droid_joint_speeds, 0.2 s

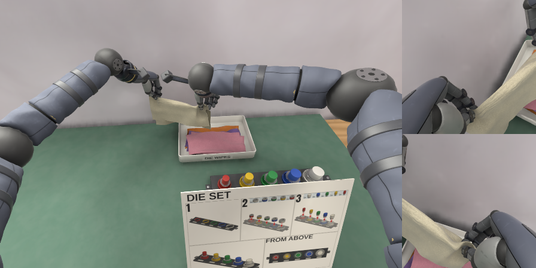R joints 93 13 -99 83 53 -75 91, 645 -3 237, 7 4 -100, 98 -21 6, 0, tips 16 45 122, 21 58 126, 3 55 125, -13 49 121, -27 51 109. L joints 72 34 -64 70 73 -59 3, 706 178 233, 2 -9 -100, -88 47 -6, 0, tips 15 -48 121, 23 -56 126, 4 -55 125, -13 -49 121, -27 -50 109. Torso joints 801. Base. Head 0 48. Camera 129 0 661, 67 0 -74, 0 -100 0

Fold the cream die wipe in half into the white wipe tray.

[0.00, 0.00, 0.00, 0.00, 0.00, 0.00, 0.00, 1.00, 0.000, 0.000, 0.000, 0.000, 0.000, 0.000, 0.000, 0.000, 0.000, 0.000, 0.000, 0.000, 0.000, 0.000, 0.000, 0.00, 0.00, 0.00, 0.00, 0.00, 0.00, 0.00, 1.00, 0.000, 0.000, 0.000, 0.000, 0.000, 0.000, 0.000, 0.000, 0.000, 0.000, 0.000, 0.000, 0.000, 0.000, 0.000, 0.000, 0.000, 0.000, 0.00, 0.00, 0.00]
